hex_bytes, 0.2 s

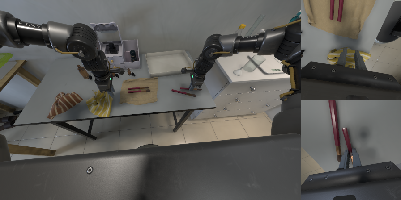R 272 531 427, 0 100 0, 8 0 100, 11. L -218 460 340, -1 100 0, 10 1 -100, 24. Base. Head -5 58. Camera 558, 0 85 53, 100 0 0

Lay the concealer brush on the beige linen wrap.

826801759800800800EDE800800800800800800C8F800800800800800
